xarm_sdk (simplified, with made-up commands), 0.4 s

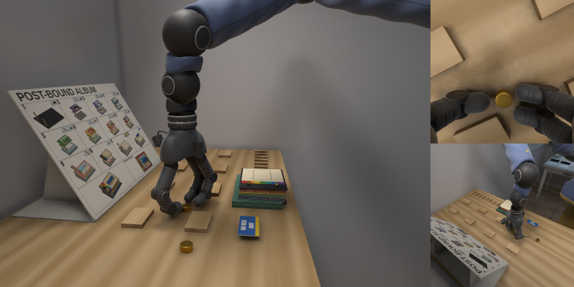R 690 -128 9, -1 0 -100, -17 -98 0, 29, tips 0 -26 159, 15 25 160, -15 25 160. Base. Camera 347 365 295, 46 -85 -23, -88 -48 -1
arm.set_servo_cartesian([690.4, -127.8, 9.2, 179.9, 0.3, -10.1])
arm.set_gripper_position(162)
arm.move_thumb(0.0, -26.4, 158.6)
arm.move_index(15.2, 25.0, 159.8)
arm.move_middle(-15.2, 25.0, 159.8)
base.move(0.0, 0.0, 0.0)

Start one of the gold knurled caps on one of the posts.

arm.set_servo_cartesian([690.7, -127.3, 0.4, 180.1, 0.0, -10.1])
arm.move_thumb(0.0, -26.2, 158.7)
arm.move_index(15.2, 25.3, 159.9)
arm.move_middle(-15.2, 25.3, 159.9)
